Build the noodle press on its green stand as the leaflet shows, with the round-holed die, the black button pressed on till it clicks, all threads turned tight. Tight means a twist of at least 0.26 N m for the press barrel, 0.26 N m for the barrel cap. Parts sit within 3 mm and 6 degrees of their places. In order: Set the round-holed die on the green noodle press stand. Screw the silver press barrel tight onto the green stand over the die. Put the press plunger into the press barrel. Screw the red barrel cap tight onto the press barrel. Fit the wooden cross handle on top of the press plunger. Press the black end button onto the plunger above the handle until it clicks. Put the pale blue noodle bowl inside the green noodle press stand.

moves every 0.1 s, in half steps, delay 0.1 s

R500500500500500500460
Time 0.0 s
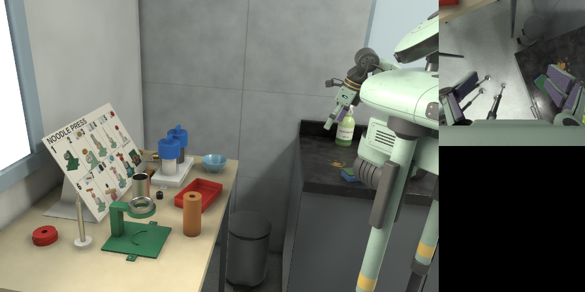C522 R602592548474595517552499586120e696578520

R499498506504502498460
R494496513513504494460
R492494521523506488462
R491492527535508484500
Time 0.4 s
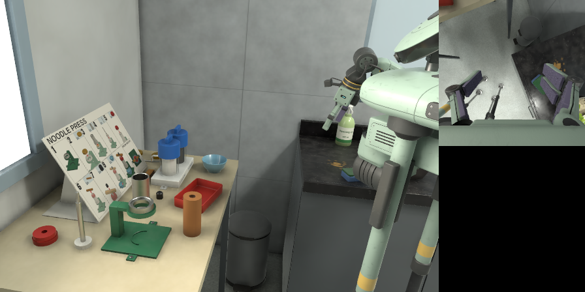C522 R602591550477594523553492584105e695576520

R486490538541508487500
R479486550541510494500
R479486550532508501500
R483490536520504505500
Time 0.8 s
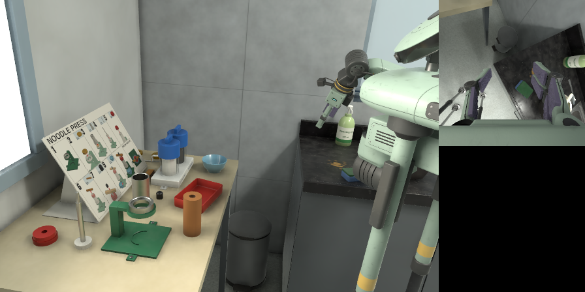C522 R598589559486586549557466575078e692567519

R489496522510500503500
R495498509503500502500
R499500502502500501500
hold
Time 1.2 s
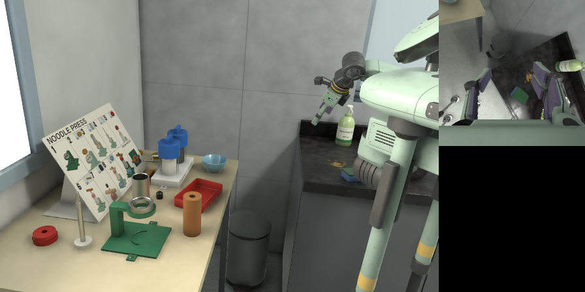C522 R596588563485582555558462572078e691566520

hold
Re498508511
Re496520526
hold
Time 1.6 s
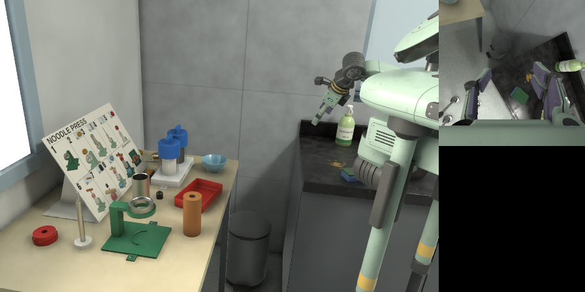C522 R596588563485582555558462572078e691567520

Re497510512
hold
hold
hold
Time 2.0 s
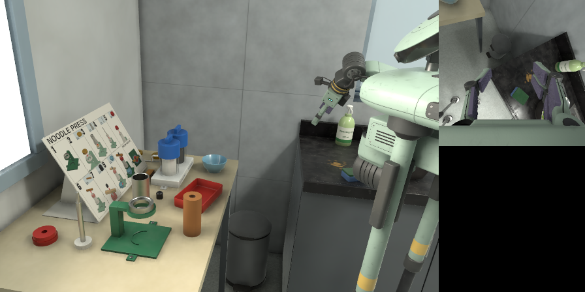C522 R596588563485582555558462572078e690569523

B502501503
B511504512
B523509526
B536514540
B546518552
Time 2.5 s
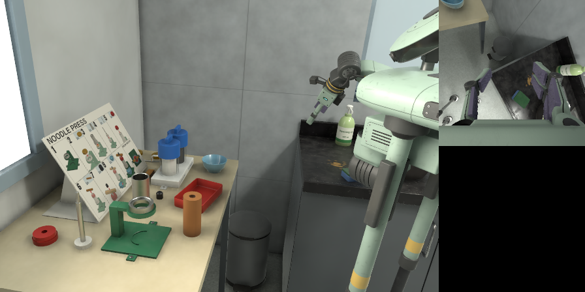C522 R589588564482582555556462574078e683569528

B554522561
B558524566
B560525568
B558524566
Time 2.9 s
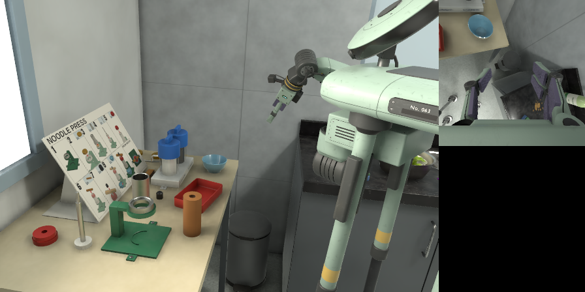C522 R548588565474582551543462582078e648569545

B552522560
B543518550
B533513538
B522508526
